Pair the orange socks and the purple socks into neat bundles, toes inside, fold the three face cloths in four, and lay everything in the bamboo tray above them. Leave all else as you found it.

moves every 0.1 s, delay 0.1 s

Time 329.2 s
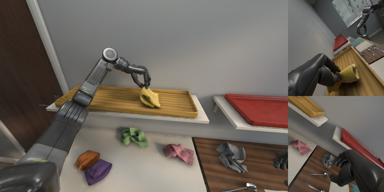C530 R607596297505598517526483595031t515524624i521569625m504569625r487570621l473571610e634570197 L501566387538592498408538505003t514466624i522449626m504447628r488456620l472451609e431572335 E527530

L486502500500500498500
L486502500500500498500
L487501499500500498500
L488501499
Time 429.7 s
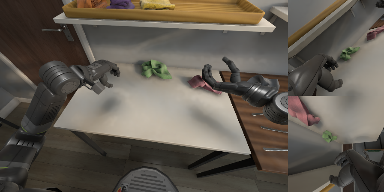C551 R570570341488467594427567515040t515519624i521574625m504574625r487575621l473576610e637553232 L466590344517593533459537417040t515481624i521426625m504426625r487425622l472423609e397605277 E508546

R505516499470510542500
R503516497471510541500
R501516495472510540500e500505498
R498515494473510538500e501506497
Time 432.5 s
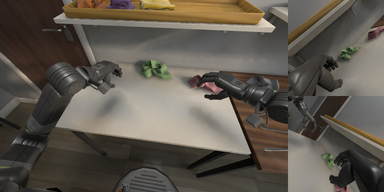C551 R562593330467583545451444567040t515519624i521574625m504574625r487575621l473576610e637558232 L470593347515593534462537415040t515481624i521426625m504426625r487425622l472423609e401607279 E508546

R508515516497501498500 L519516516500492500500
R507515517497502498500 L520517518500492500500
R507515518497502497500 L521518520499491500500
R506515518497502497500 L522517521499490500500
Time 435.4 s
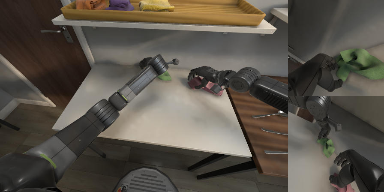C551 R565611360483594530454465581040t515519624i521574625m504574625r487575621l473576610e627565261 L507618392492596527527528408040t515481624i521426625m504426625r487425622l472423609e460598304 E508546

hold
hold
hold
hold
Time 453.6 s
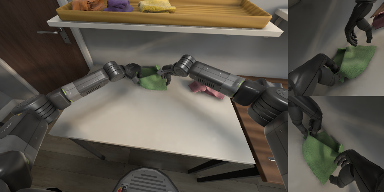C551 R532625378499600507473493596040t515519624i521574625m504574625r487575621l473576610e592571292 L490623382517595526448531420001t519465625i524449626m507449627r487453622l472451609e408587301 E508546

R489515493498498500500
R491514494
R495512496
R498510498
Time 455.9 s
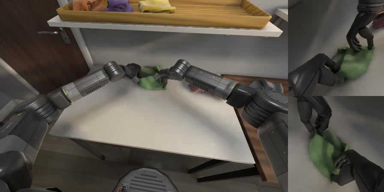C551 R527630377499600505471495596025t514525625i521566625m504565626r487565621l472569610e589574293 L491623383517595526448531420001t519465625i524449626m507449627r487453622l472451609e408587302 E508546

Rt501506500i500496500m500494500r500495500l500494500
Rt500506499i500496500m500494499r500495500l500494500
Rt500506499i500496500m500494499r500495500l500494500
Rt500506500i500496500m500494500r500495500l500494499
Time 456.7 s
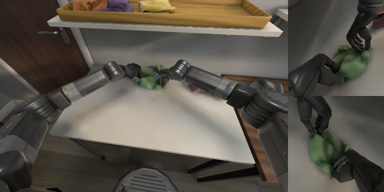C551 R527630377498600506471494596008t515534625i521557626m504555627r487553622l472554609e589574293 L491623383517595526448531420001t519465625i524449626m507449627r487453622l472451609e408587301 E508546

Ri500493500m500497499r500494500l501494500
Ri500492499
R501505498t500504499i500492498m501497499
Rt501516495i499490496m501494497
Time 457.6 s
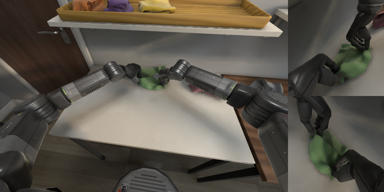C551 R527630377498600506471494596002t515534625i520550625m505551626r487547622l473548609e589574293 L491623383517595526448531420001t519465625i524449626m507449627r487453622l472451609e408587302 E508546

R501505499t504535485
hold
R501505499i500483492m500489494
hold
R501504500
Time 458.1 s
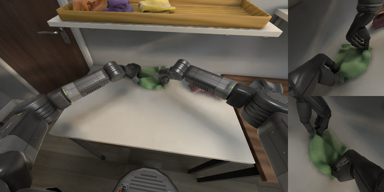C551 R527630377498600505471494596001t514536625i519552626m502550626r487547622l473548609e589574294 L491623383517595526448531420001t519465625i524449626m507449627r487453622l472451609e408587302 E508546

R501504500
R501504500
hold
R501504500
hold
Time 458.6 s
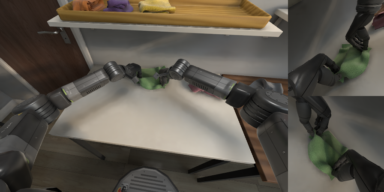C551 R527630378498600505471494596000t514536625i519553626m501550626r487547622l473548609e588574294 L491623383517595526448531420001t519465625i524449626m507449627r487453622l472451609e408587302 E508546

hold
hold
R502505499
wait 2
R505501497502500501500 L500497498
R509497495504500502500 L500496497501500500500
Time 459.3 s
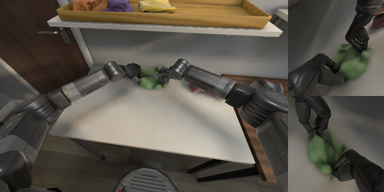C551 R527630378498600506471494596000t514536625i519553626m501550626r487547622l473548609e589574294 L491623383517595526448531420001t519465625i524449626m507449627r487453622l472451609e408587302 E508546

R513493493506501502500 L500495496
R513489492507501502500 L500494494
R513486490508501503500 L500493493502500499500
R512485489508500503500 L500493491
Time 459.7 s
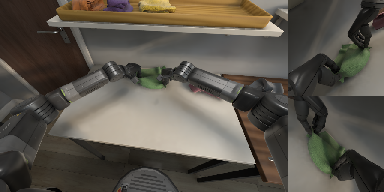C551 R531627375496599514472486595000t514538625i519552626m502550626r487547622l473548609e597575288 L490622381517595527449532420001t519465625i524449626m507449627r487453622l472451609e407587300 E508546

R512486488508501502500 L499494491502500499500
R511487488507501502500 L498493491i495517492
R510489488506501502500 L497493489501499499500
R510490487505501501500 L497493487501499499500e491498495
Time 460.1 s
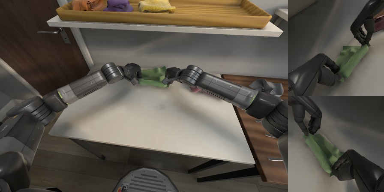C551 R535622372492597524474475593000t515539625i519552626m502550626r487547622l473548609e604576283 L490619378518594529449534421001t519465625i522448626m507449627r487453622l472451609e404587298 E508546

R510491485505501501500 L497494486502499500500
R509491483505501501500 L496494485502499500500i499519492
R509492481505501501500 L495494483502499500500
R509492480505501500500 L494493482501498499500
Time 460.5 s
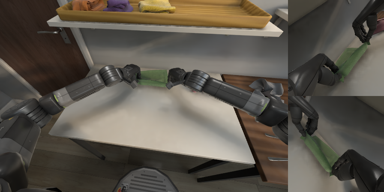C551 R537618366490595531475467591000t515539624i519553626m502550626r487547622l473548609e610578278 L490617372520593531451537421001t520464625i521447626m507449627r487453622l472451609e401588296 E508546

R508493479504502500500e514501485 L494494481501498499500t499469486m498513493
R507494478504502500500i500480491e513500486 L494494480502498500500
R507494477503502500500 L494495479502498500500
R506495476502501500500m503490495 L494495479
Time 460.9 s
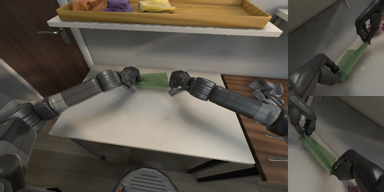C551 R538615358489592537476461589000t516540624i521554626m502549626r487547622l473548609e615579272 L490615364520592534453539421000t521463625i523447626m506449627r487453622l472451609e398589292 E508546

R504496476502501500500 L494495479501498500500
R503497477i497478491 L494495479501498500500
R502498478501502499500 L494496479501498500500
R499498479501501500500 L497495479501499500500
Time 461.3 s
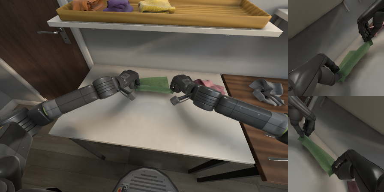C551 R539614349489591540478459588000t515549621i522553627m503544623r487547622l473548609e618580267 L488613356520591536455541421000t521463625i523448626m506449627r487453622l472451609e394590289 E508546

R496498480t504520489 L499496480501499500500
R496499483 L500496483501499499500
R497499489t502507497i498490496m501503500r500504500l500504500 L500498489
L500498495
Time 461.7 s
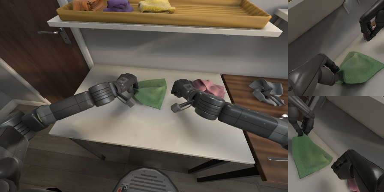C551 R537613342489591540478458588000t515549621i522552626m503544623r487547622l473549609e619582265 L488612350520591537456542421000t521463625i522447626m506449627r487453622l472451609e393592286 E508546

R500499498t502512495i498487494m501501499
Rt502514494i497484494m501499499
Rt500505497i498490496m500501500
R497500499499501500500t500501498i499492497m500503501r500502500l499503500 L499501499
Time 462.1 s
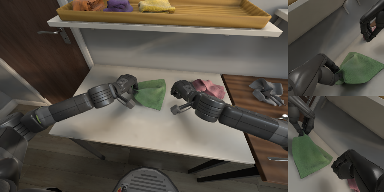C551 R537613342489591540478458588000t515549621i521555627m504547623r487551622l473552609e619582265 L488612349520591537456542421000t521463625i522447626m506449627r487453622l472451609e393591286 E508546

R493502500497502499500t499487501i501505501m499511502r500507500l499509501 L497503499500500501500
R488504500494502499500t499473503i501516501m499521503r500519500l499521501 L495506499499500501500
R485505500492503498500t499472503i501522501m499525503r500522500l500518500e485499520 L493508499498500501500e495495498
R483506499492504498500t499478501i499517499m500515500r501516500e482499522 L492509499498500501500
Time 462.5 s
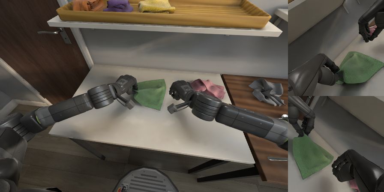C551 R534615342491593535480463591016t515532623i523564628m503561625r487564622l471567611e615582270 L486614349520591536456541420000t521463625i522448626m506449627r487453622l472451609e392591286 E508546

R481506499491504498500t500490500i499509498m500511500r501509499l501508499 L492509500498501501500
R481507499490504498500 L492510499498501501500
R481507499490504498500 L492510499498501501500
R481507499491504498500i499500500 L492510499498501502500
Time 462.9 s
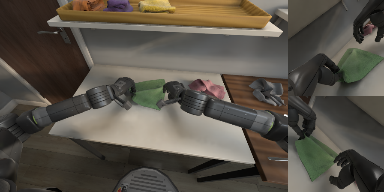C551 R527618341495597524484476596044t514517624i522577626m503576626r488576621l472578610e606583279 L483618349519592533455538419000t521463625i522448626m506449627r487453622l472451609e389590284 E508546

R482507500491504498500 L493509499498501502500
R484506500492504498500t501501501m501500500 L493508499
R487505500493503498500 L494507499498500501500
R490503499495502499500i500499499 L496504500
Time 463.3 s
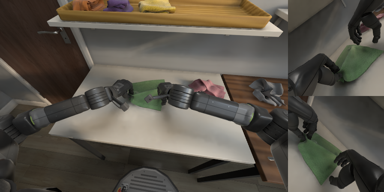C551 R520621341499599512489488599044t515517624i521576626m504576626r488577621l472578610e598584285 L480622349517594531453535419000t521464625i522448626m506450627r487453622l472451609e388589282 E508546

L499501500
hold
hold
hold
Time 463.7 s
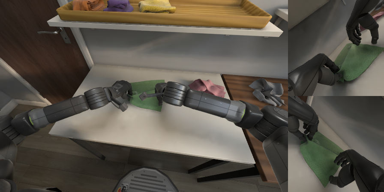C551 R518622341499600509490491599043t515518625i521575625m504576626r488577621l472578610e596584286 L479623349517594530453534419000t521464625i522448626m506450627r487453622l472451609e388589282 E508546

R499505499499498500500
R496515498498496500500
R495521497497494500500
R496521497498495500500
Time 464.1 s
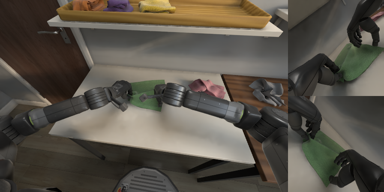C551 R517627340499600506486494599043t515518625i521575625m504576626r488577621l472578610e596586285 L479623349517594530453534419000t521464625i522448626m506450627r487453622l472451609e388589282 E508546

R498517498499497500500
R499513499
R500510499
hold
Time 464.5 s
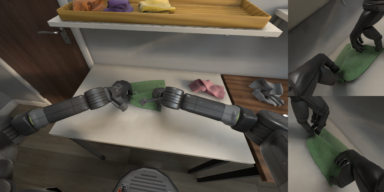C551 R516631341499600505483494598044t514517624i521575625m504576626r488577621l472578610e595588285 L480623349517594530453534419000t521464625i522448626m506450627r487453622l472451609e388589283 E508546

R502508499
R502506499
R502504499t503500500m500500499
hold
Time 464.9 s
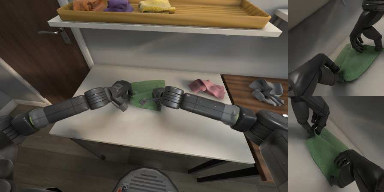C551 R516631340499600505483495598043t513518624i521575625m504576625r488577621l472578610e595587285 L480623349517594530453534419000t521464625i522448626m506450627r487453622l472451609e388589282 E508546

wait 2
Rt502502501i500498501m500498501r500498500l500499500
R501503500t501504501i500496501m500496501r500496500l500496500
R501503501i500495500m500496500r500496500
R501504502t501505500i500493500m500494500r500496500l500496500
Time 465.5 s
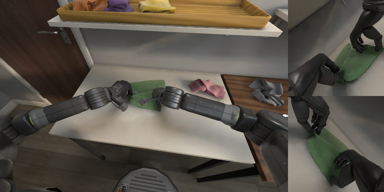C551 R516631341499600505483495598040t514518624i521573626m504574626r488574621l472576610e595587285 L480623349517594530453534419000t521464625i522448626m506450627r487453622l472451609e388589283 E508546

R501504503t501506500i500493500m500494500r500496500l500496500
R501503503i500494500r500496500l500496500
Rt501506500i500493500m500494500r500496500l500496500
R502503502t501506500i500493500m500494500r500496500l500495500
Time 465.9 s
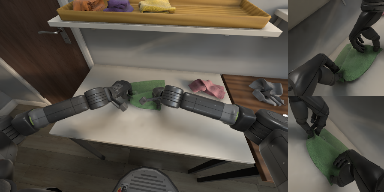C551 R516630342499600505483495598030t514521625i521565626m504567626r488569621l472571610e595587285 L480623349517594530453534419000t521464625i522448626m506450627r487453622l472451609e388589282 E508546

R501503502t501506500i500493500m500494500r500496500l500495500
R501503503t501506500i500493500m500494500r500496500l500494500
Rt501507500i500493500m500494500r500496500l500494500
R501503502t501507499i500492499m500494499r500496500l500494500
